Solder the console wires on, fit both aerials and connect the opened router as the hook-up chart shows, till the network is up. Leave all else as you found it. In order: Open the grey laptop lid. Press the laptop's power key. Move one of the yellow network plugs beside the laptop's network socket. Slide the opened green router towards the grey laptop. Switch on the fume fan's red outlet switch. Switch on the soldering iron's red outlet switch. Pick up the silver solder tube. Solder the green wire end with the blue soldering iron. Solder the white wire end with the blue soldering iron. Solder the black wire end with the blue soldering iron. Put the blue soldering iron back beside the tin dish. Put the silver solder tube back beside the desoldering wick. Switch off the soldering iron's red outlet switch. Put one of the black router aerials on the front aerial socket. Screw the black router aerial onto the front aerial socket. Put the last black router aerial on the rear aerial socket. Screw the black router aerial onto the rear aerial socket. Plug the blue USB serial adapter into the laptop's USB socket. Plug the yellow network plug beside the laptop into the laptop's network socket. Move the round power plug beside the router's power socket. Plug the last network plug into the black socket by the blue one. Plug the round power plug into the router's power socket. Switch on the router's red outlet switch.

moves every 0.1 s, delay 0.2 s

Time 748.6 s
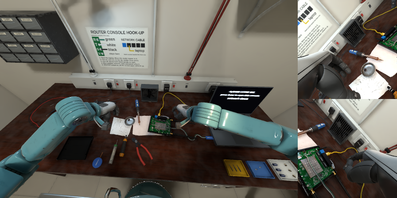C547 R538615319500600500489500599000t533578594i529610621m505540564e610572268 L454607316500600500477500403049t513486626i521423626m504422625e394594258 E503547

hold
hold
hold
hold
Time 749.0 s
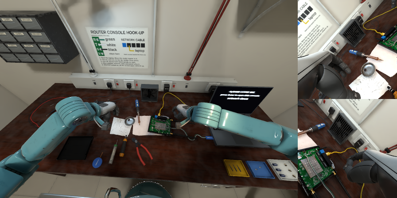C547 R538615319500600500489500599000t533578594i529610621m505540564e610572268 L454607316500600500477500403049t513486626i521423626m504422625e394594258 E503547

hold
hold
hold
hold
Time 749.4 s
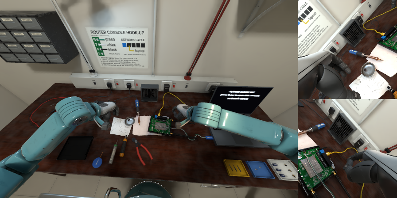C547 R538615319500600500489500599000t533578594i529610621m505540564e610572268 L454607316500600500477500403049t513486626i521423626m504422625e394594258 E503547

hold
hold
hold
hold
